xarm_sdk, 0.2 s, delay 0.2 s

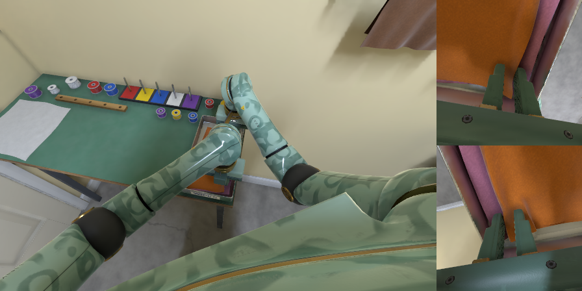R 484 -215 30, 0 -1 -100, 55 84 -1, 14. L 333 -117 29, 0 -1 -100, -54 -84 1, 14. Base. Head -20 57. Camera 120 -24 595, 51 -19 -84, -35 -94 0
right.set_servo_cartesian([483.8, -214.5, 29.7, -179.6, -0.1, 147.0])
right.set_gripper_position(109)
left.set_servo_cartesian([333.1, -117.5, 29.5, 179.4, 0.0, -32.4])
left.set_gripper_position(107)
base.move(0.0, 0.0, 0.0)
head.move(-20.2, 57.3)

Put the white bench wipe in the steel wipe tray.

right.set_servo_cartesian([482.6, -216.0, 33.1, -179.6, -0.1, 146.9])
left.set_servo_cartesian([332.1, -119.1, 33.3, 179.4, 0.1, -32.4])
left.set_gripper_position(108)
head.move(-20.3, 57.3)
